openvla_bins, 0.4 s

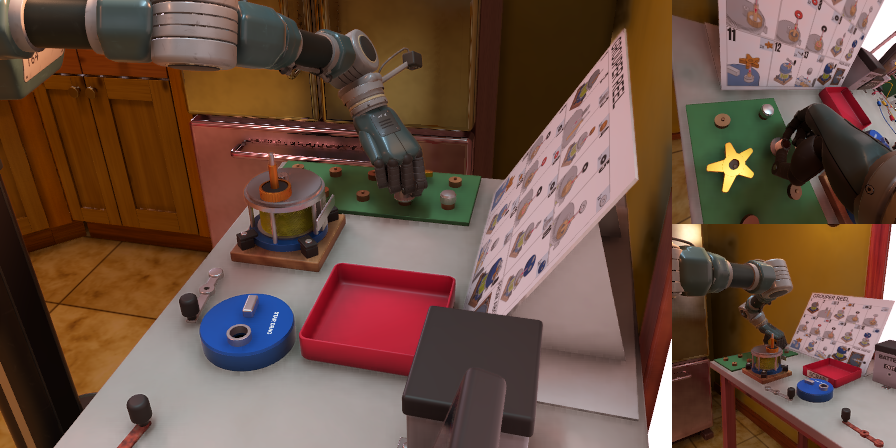R 108 -48 1080, 15 83 54, 45 43 -78, 7, tips 18 29 107, 18 60 108, 6 44 74, -10 40 66, -21 39 59. Base. Camera 554, -6 -85 -52

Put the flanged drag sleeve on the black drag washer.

128 128 128 128 128 128 0 128 131 125 129 125 125 128 128 126 128 128 126 129 128 126 128 128 128
